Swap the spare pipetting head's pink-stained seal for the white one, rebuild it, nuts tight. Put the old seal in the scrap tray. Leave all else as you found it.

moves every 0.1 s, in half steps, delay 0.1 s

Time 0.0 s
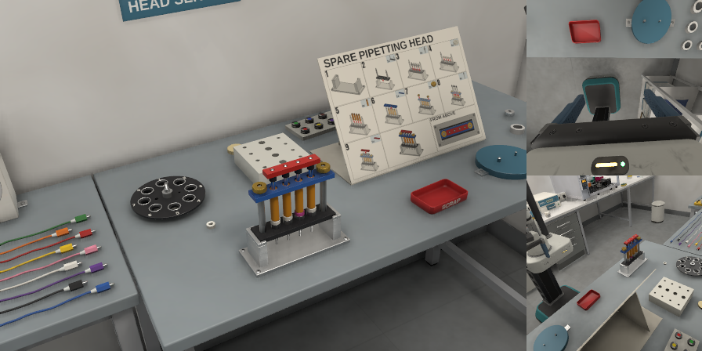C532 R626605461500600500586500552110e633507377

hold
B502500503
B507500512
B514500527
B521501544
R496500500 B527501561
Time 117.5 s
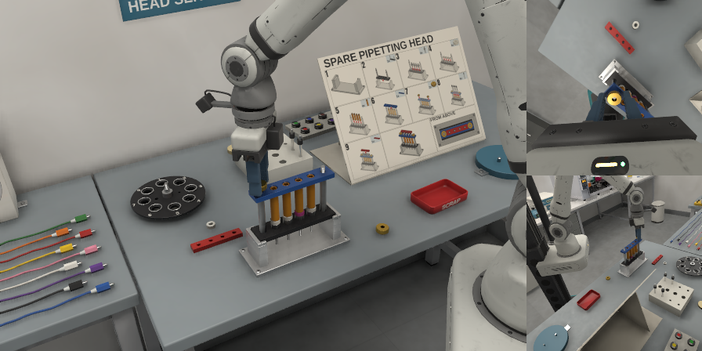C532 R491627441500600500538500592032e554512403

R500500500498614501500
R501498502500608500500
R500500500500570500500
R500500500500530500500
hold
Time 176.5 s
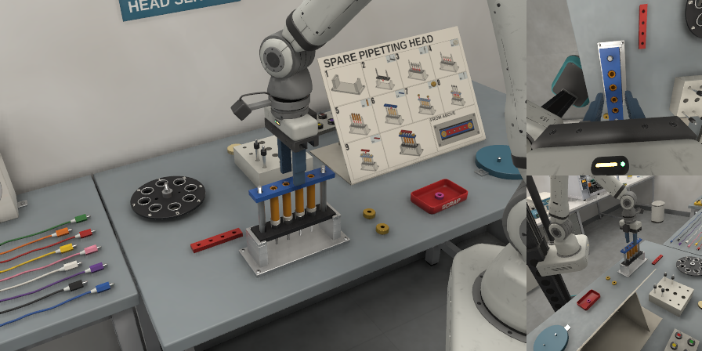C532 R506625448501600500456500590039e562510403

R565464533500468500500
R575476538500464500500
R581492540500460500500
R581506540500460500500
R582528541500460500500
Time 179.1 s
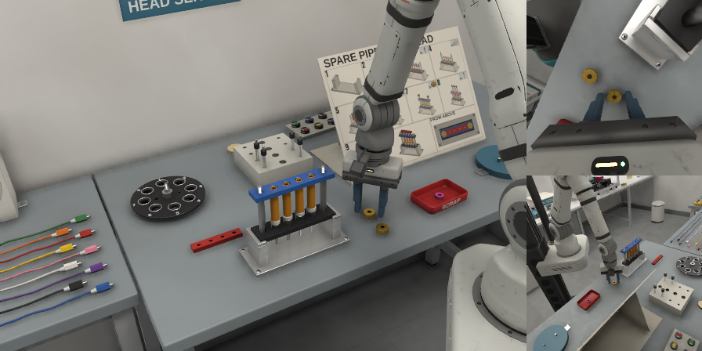C532 R546665470500600500409500542039e563522435

hold
hold
hold
R500500500500500500481
hold
hold
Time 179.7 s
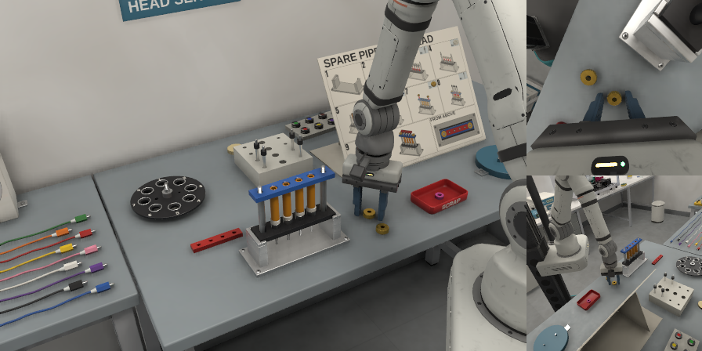C532 R546667470500600500409500542039e562523436

hold
hold
hold
R500498500500500500493
R500498500500500500504
hold
R500500500
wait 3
R500474500
R500444500
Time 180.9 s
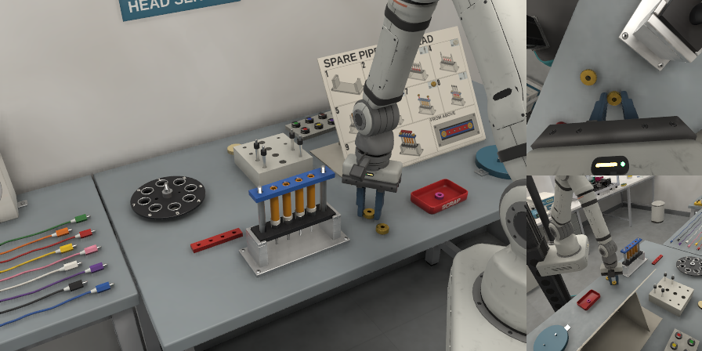C532 R546667470500600500409500542024e562523436

R500412500
R500394500
R497384499
R492382495500498500500
R474390485500488500500
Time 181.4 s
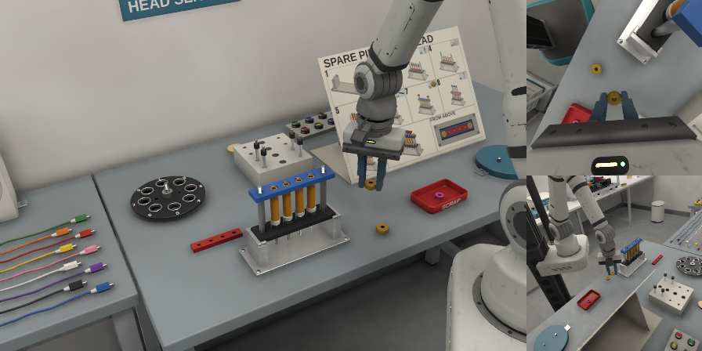C532 R546646470499600500409500541024e570513419

R453400477500476500500
R430420466499458498500
R413438457497444499500
R402456452498436501500
R397464451499436503500
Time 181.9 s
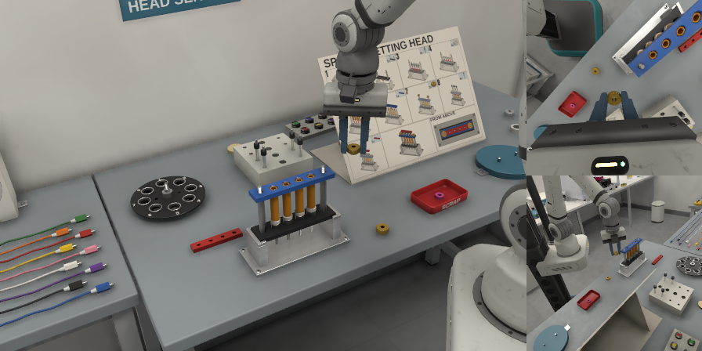C532 R533623463501600500401501516024e574507402

R396468449498436501500
R394468450498436501500
R394468450500438500500
R396468449500438500500
R402472452498440501500
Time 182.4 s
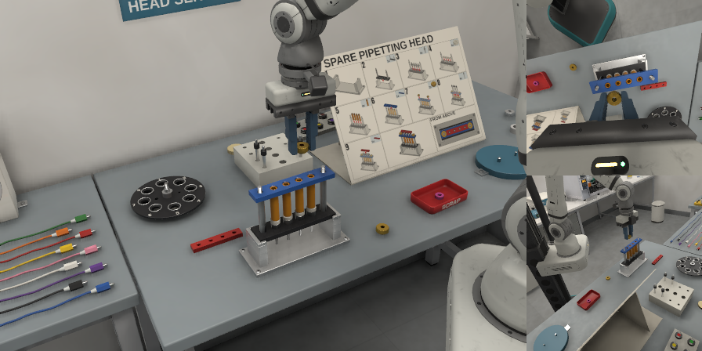C532 R508614450501600500408500462024e568507399

R413482457498444501500
R444508474499464503500
R474530488
R494532499
R498520501
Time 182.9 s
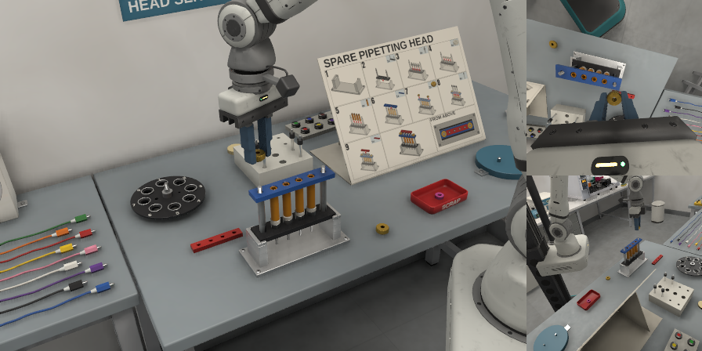C532 R491613441500600500428500431024e560509399

R500510500
hold
hold
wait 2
R500502500
R500506500
